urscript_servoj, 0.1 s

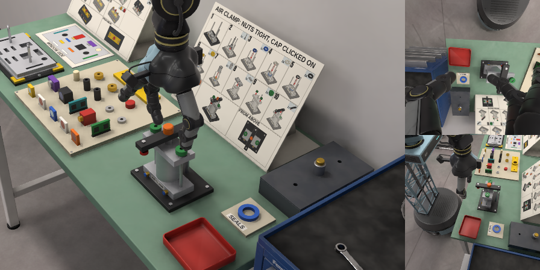R joints 62 20 33 111 -14 53 -113, 533 -334 296, 0 0 -100, 0 100 0, 69, tips 0 -49 176, 30 125 157, 0 44 178, -30 125 157. Torso joints 572. Base. Camera -7 -1116 981, 50 63 -60, 80 -60 4
servoj([1.0860, 0.3511, 0.5700, 1.9346, -0.2389, 0.9226, -1.9675])
rq_move(139)
set_thumb([0.000, -0.049, 0.176])
set_index([0.030, 0.125, 0.157])
set_middle([0.000, 0.044, 0.178])
set_ring([-0.030, 0.125, 0.157])
set_torso([0.572])
set_base([0.000, 0.000, 0.0000])

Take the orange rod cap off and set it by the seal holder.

servoj([1.0449, 0.3548, 0.5845, 1.9372, -0.2434, 0.9194, -1.9110])
rq_move(141)
set_thumb([0.000, -0.048, 0.176])
set_index([0.030, 0.126, 0.157])
set_middle([0.000, 0.043, 0.178])
set_ring([-0.030, 0.126, 0.157])
set_torso([0.571])
set_base([0.000, 0.000, 0.0001])
